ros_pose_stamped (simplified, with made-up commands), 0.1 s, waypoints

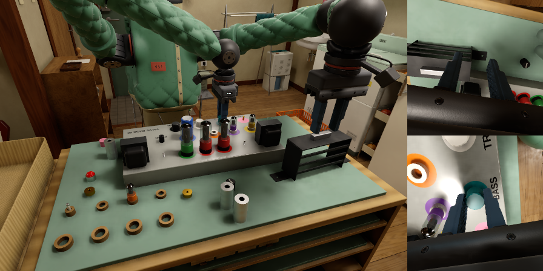R 579 125 86, 0 -1 -100, -100 0 0, 25. L 908 246 209, 0 0 -100, 0 -100 0, 36. Base. Camera 1303 -129 470, -83 22 -51, 25 97 0
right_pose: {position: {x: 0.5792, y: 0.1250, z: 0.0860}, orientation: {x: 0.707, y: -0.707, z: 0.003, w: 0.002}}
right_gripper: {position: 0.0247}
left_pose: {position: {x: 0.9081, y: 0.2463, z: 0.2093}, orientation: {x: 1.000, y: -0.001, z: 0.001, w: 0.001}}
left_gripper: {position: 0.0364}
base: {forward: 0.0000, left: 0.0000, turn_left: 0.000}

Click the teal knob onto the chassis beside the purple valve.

right_pose: {position: {x: 0.5792, y: 0.1250, z: 0.0810}, orientation: {x: 0.705, y: -0.709, z: 0.002, w: 0.001}}
right_gripper: {position: 0.0114}
left_pose: {position: {x: 0.9079, y: 0.2466, z: 0.2097}, orientation: {x: 1.000, y: 0.000, z: 0.000, w: 0.000}}
base: {forward: -0.0004, left: 0.0002, turn_left: 0.000}
